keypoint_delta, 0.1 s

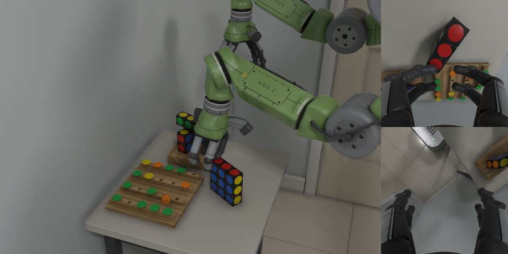R 132 552 1240, 0 100 0, -88 0 -48, 126, tips 18 -74 147, 18 74 147, -18 74 147, -18 -74 147. L 26 648 904, -14 99 1, -39 -4 -92, 29, tips 19 23 131, 18 -22 130, -18 -22 130, -18 22 130. Base. Camera 1518, -1 52 86, 100 2 0

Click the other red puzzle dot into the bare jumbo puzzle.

R499500500 L501493500497499493502501504t500500500i500494505m500500500r500500500 B500500500
